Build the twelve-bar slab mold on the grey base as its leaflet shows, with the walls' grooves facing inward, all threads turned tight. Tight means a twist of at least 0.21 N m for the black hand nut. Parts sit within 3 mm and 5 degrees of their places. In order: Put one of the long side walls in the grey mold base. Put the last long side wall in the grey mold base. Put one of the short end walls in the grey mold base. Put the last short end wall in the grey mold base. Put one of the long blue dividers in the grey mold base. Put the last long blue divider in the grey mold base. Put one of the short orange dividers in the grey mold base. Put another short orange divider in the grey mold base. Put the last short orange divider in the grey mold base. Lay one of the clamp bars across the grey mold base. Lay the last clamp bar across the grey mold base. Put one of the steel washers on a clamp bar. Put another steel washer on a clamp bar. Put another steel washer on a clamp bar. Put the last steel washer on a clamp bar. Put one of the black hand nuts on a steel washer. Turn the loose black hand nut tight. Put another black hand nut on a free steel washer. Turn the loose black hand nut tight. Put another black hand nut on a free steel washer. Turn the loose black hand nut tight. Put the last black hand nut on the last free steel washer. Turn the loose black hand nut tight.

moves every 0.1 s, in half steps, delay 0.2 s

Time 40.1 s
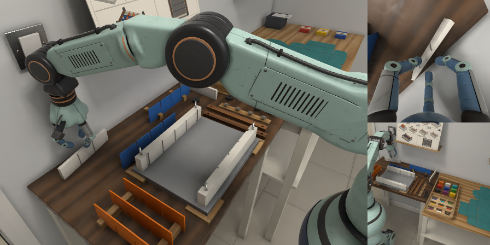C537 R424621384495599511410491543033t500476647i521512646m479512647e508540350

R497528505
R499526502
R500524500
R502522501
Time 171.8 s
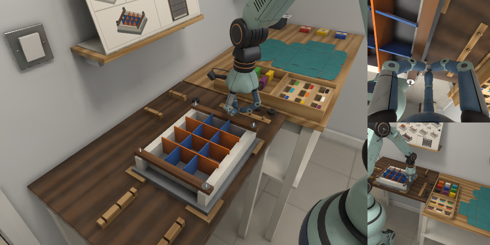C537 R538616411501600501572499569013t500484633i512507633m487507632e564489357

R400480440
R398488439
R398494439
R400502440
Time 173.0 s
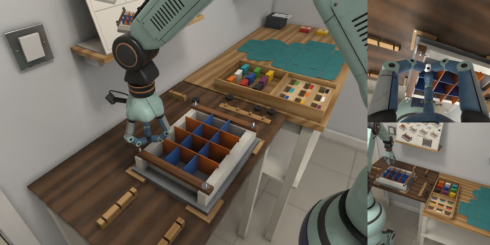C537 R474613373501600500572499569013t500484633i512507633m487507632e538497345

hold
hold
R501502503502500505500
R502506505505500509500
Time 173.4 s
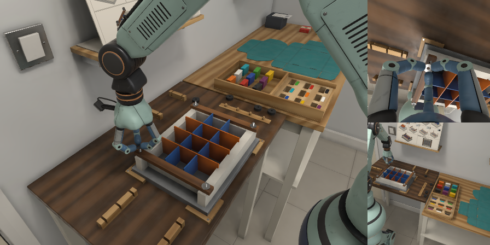C537 R469615370500600500572500569013t500484633i512507633m487507632e534500345

R504506506505500509500
R502504505506500507500
R500504504
R499506502
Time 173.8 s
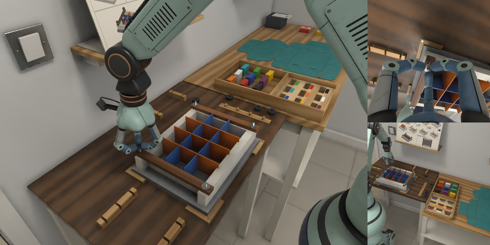C537 R470615371495600503572502569013t500484633i512507633m487507632e536499344

R500506500
R500504500i495495496
R500506500
R500506500
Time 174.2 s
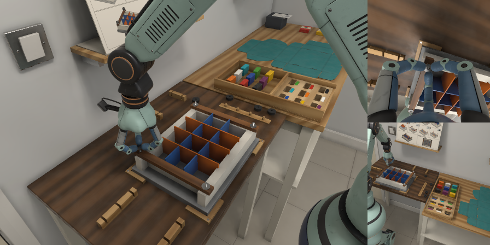C537 R469617371494600504572501569013t500484633i512507633m487507632e536499344

R500504500
hold
hold
R500506500
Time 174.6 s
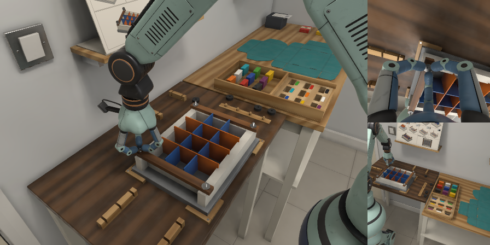C537 R469618371494600504572501569013t500484633i512507633m487507632e535499345

R500510500
R500510500
R500510500
hold
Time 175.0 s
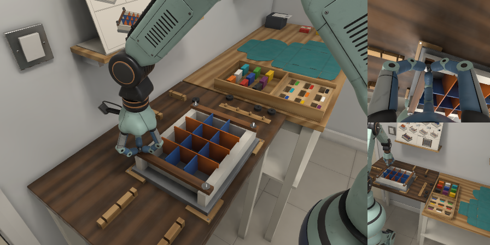C537 R469619371494600504572501569013t500484633i512506633m487507632e535499345

R500502500
hold
hold
Rt500502499i497498498m502499499
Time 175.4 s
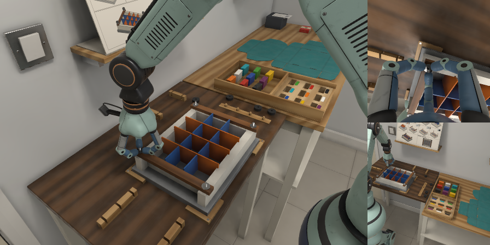C537 R470620371494600504572501569013t500484633i512506633m487507632e534500345

Rt500500499i499500500m501500500
Rt500498500i502501500m498501500
Rt500495500i504502500m496502500
Rt500489500i511506499m490506500
Rt500490500i510506499m487508500
Ri508505500m487508501
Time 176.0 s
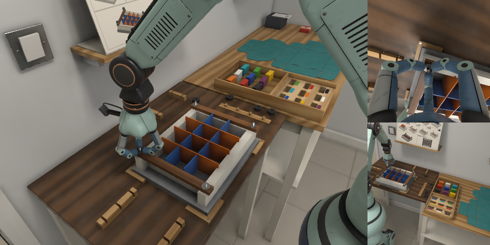C537 R470620371494600504572501569016t500482633i514507633m486508632e534500345

Rt500498500m490506501
Rm493504501
Ri500501500m495503502
Rm497502502
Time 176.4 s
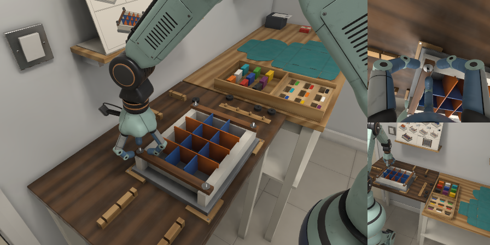C537 R469620371494600504572501569039t500473633i523513633m475515631e534500345

Rm499501502
R504492506500496500500
R508474515502488501500m500500503
R519462540502474501500m503498501
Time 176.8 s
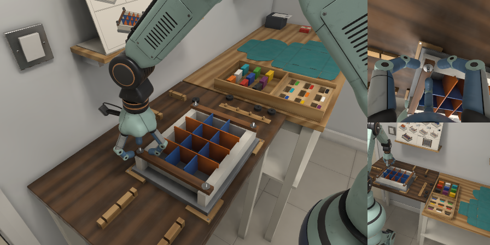C537 R470620371494600504572501569041t500473633i523514633m472516632e534500345

R533462571502454501500m505497500
R543468593504440500500m504497499
R546470599504436500500
R546474599504436500500
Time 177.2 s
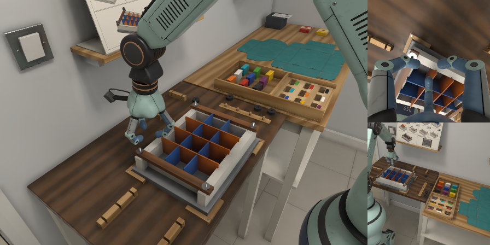C537 R475612383492600504552501586039t500473633i523514633m475515634e540497347

R548480600507434499500
R547490597509434500500
R545498598508434502500
R546508599507436499500
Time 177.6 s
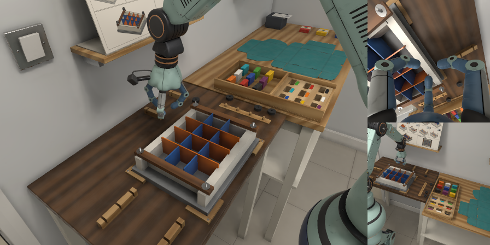C537 R485607404490599503505498600038t500473633i523514633m476513633e546496355

R546516599509436500500
R545528596508436502500
R545540596509436500500
R544548594509438500500
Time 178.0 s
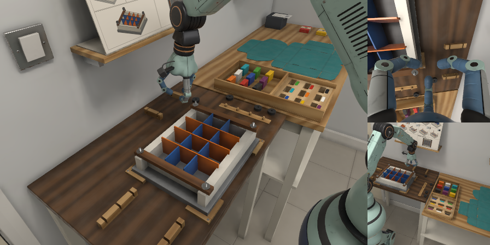C537 R495609426487599502457492590038t500473633i523514633m476513633e549500365

R543550593510440502500
R543554591510440502500
R542556588511440501500
R534556573509452500500
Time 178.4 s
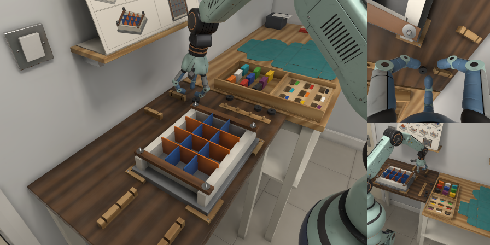C537 R505620447485599501421487560038t500473633i523514633m476513633e550511379

R520554542506472501500
R508540517504488502500
R501520503
R500504500
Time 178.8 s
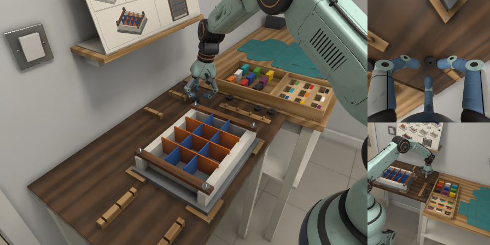C537 R512632460484599501407485533038t500473633i523514633m476513633e552524391

hold
hold
R490506498498500499500
R484512497496500500500
R488522497
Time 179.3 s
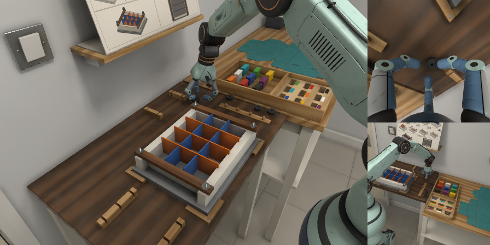C537 R512633460484599502407484533038t500473633i523514633m476513633e552525392

R494526499
R498518499
hold
hold
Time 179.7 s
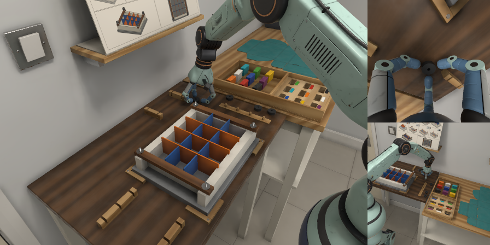C537 R509637460484599500407485533038t500473633i523514633m476513633e551529393

hold
Rt500505500i496497500m505498500
hold
Ri496497500m505498500
Rt500503500i495497500m505497500
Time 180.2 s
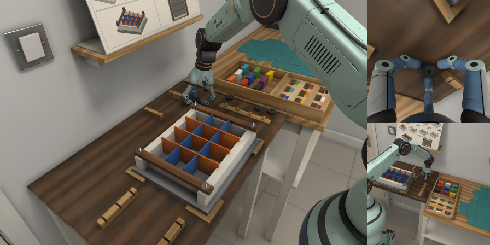C537 R509638459484599500407485533037t500474633i523513633m477513633e551529393

Rt500503500i495498500m505497500
Rt500503500i495498500m502498500
Rt500500499i497499498m503498498
Rt500502497i494497495m506496495
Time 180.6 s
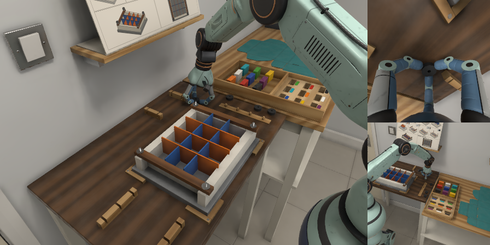C537 R509638459484599500407485533026t500478633i518510633m482511634e551529393

Rt500505496i491495493m510495493
Rt500506496
R500494500i492496496
R500484500
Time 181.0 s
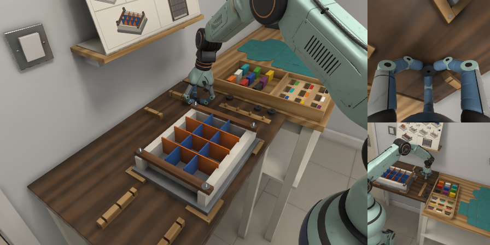C537 R509638459484599500407485533024t500478632i517509632m482509632e551529393

R510474493
R526466483
R540456472500498500500
R551452462
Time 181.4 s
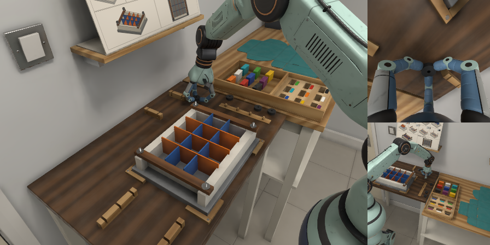C537 R510635459484599500407485533024t500479632i517509632m483510632e551527392

R548450450500496500500
R537450431498488499500
R520454414499482497500
R504462402499476497500
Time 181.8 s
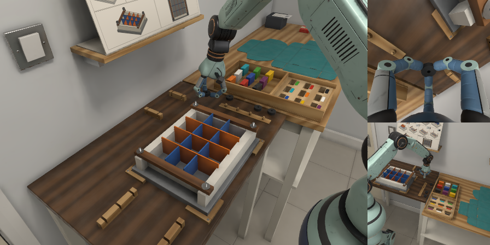C537 R520625450483599500406484531024t500479632i517509632m483510632e557513385

R492466395499470497500
R487468392499468497500
R486470389499468497500
R487472390498470499500
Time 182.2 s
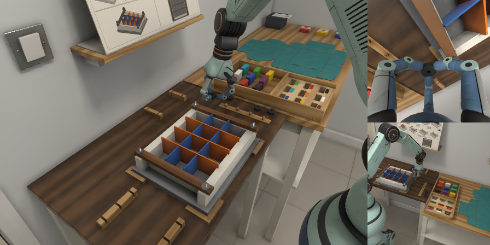C537 R522616430484599498402485515024t500479632i517509632m483510632e559498371

R487476390498470499500
R486480388498468499500
R486486389498468499500
R486492389496468498500
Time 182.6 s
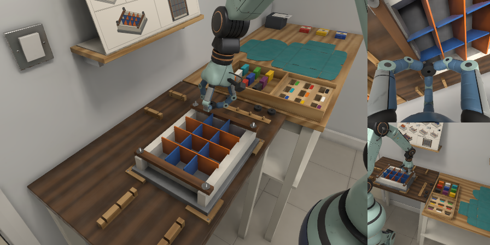C537 R519610406486599495401486492024t500479632i517509632m483510632e562489355

R486498388497468501500
R487502386497468501500
R486506388497468501500
R486510388497468501500
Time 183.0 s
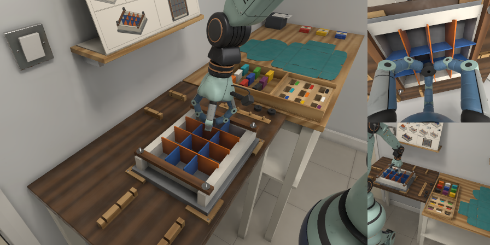C537 R516608381488599491406486469024t500479632i517509632m483510632e565483343

R486514388497470501500
R486514388496470503500
R488514404496472503500t500504498i492495495
R490516431497480501500
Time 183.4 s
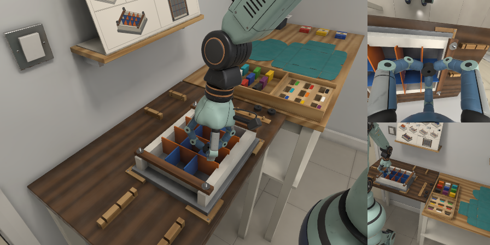C537 R514610357490599489416486448024t500479632i517509632m483510632e567481335

R494514462497488501500
R497508483
hold
hold
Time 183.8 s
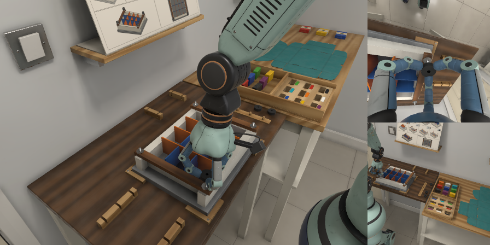C537 R512613341491599486425484436024t500479632i517508632m483510632e565481332

hold
R499506502504500497500
R500510504506500496500
R499508502
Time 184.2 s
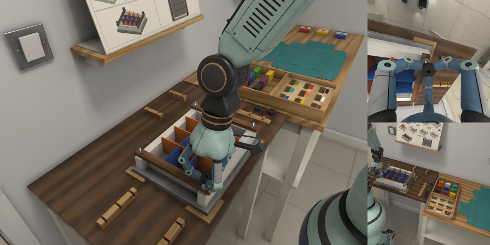C537 R512613340491599486425484436024t500479632i517508632m483510632e565481332

R500506500503500499500
R500506500
R500506500
R500506500
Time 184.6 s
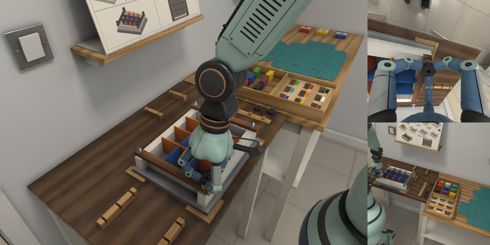C537 R512615341493599489425487435024t500479632i517508632m483510632e563481333

R500506500
hold
hold
hold
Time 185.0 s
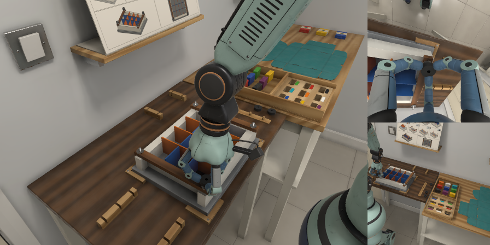C537 R512617341493599489425487435024t500479632i517508632m483510632e562482333

R500504500
R500508500i491497495m508495495
R500506500
hold
hold
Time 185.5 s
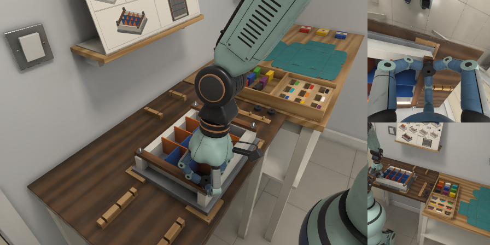C537 R512618341493599489425487435024t500479632i517508632m483510632e561482333

Rt500502499i496498498m504497498
Rt500499500i500499500m501500500
Rt500498500i502501500m498501500
Rt500496500i503502500m497502500
Rt500496500i503502500m496502500
R500502500i503502500
Rt500499500i503502500m497502500
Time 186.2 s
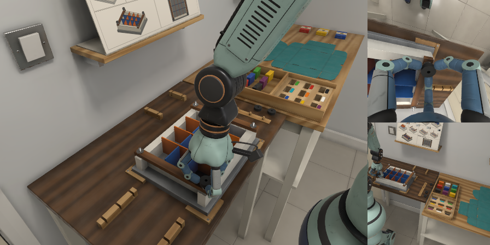C537 R512618341493599489425487435029t500476632i519510632m480511632e561482334

hold
Rt500500501i501502501
hold
R500500500502476501500i501501501
R500500500507432503500
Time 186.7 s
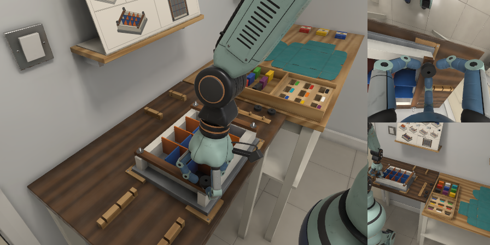C537 R512618341493599489425487435036t500474632i522512632m477513632e561482334

R500500500511402505500
R500500500513396506500
R500500500511396505500
R500500500509396504500
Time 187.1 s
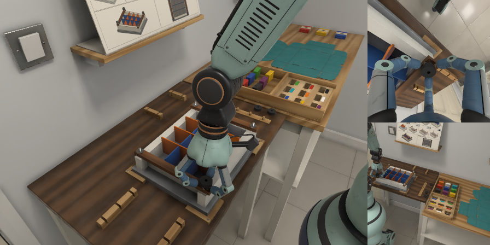C537 R512618341495600491470490405037t500474633i523513633m477513632e560483333

R500500500508394502500
R501500498509394500500
R501500498509392500500
R500500500506394501500
